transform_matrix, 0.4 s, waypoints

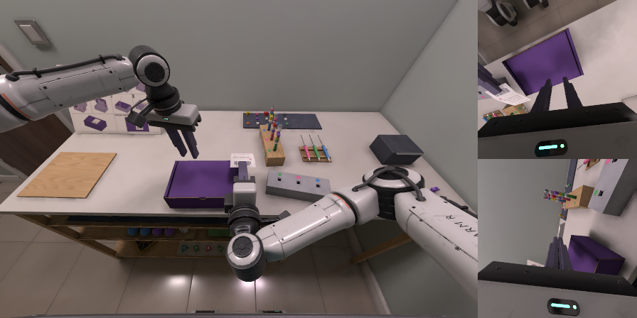R 473 -11 931, 97 1 -23, -23 0 -97, 0. L 520 155 942, 6 -7 -100, 26 96 -5, 30. Base. Head 0 48. Camera 149 0 1326, 67 0 -74, 0 -100 0
right matrix: 0.009 -0.229 0.973 0.473 -1.000 -0.005 0.008 -0.011 0.003 -0.973 -0.229 0.931; gripper: 0.000
left matrix: -0.963 0.262 0.065 0.520 0.257 0.964 -0.070 0.155 -0.081 -0.051 -0.995 0.942; gripper: 0.030
base: 0.000 0.000 0.000
head: 0.001 0.839

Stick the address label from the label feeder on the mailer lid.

right matrix: 0.015 -0.230 0.973 0.449 -1.000 -0.004 0.014 0.081 0.001 -0.973 -0.230 0.928
left matrix: -0.999 0.010 0.033 0.531 0.009 1.000 -0.005 0.097 -0.033 -0.004 -0.999 0.934
head: -0.001 0.838
